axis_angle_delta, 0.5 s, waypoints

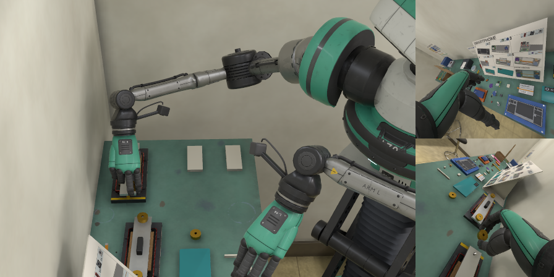R 388 -515 93, 2 0 -100, 65 76 1, 20, tips 14 29 124, 24 63 126, 6 63 125, -10 43 56, -22 42 51. L 490 -37 314, 0 0 -100, -100 0 0, 96, tips 15 12 123, 21 -106 124, 4 -106 125, -13 -107 122, -28 -104 102. Base. Camera 1017 325 1183, -54 -51 -67, -68 73 1

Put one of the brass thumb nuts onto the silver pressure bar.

right position: -1.2 -3.7 -1.9; rotation: -0.08 0.03 1.00 7.0; gripper: 0.5; thumb: 0.2 1.2 -0.3; index: -0.2 -0.8 -0.3; middle: 0.0 -0.3 -0.2; ring: 0.0 0.0 0.0; little: 0.1 0.0 0.1
left position: 0.0 0.0 0.0
base: 0.0 0.0 0.0
